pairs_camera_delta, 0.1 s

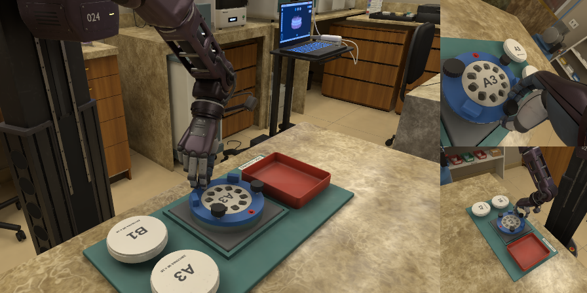R -30 62 681, 1 89 46, -34 44 -84, 32, tips 13 17 104, 20 62 106, 5 62 106, -8 34 56, -18 32 50. Base. Camera 427, 0 -89 -45

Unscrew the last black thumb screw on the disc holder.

rotation rx=+0.0 ry=-0.1 rz=-0.1 grip=-5 thumb thumb_x=+0 thumb_y=+3 thumb_z=+0 index index_x=+0 index_y=-5 index_z=-1 middle middle_x=+0 middle_y=-4 middle_z=-1 ring ring_x=+0 ring_y=+0 ring_z=+0 little little_x=+1 little_y=+1 little_z=+1 | base forward=+0 left=+0 turn_left=+0.0
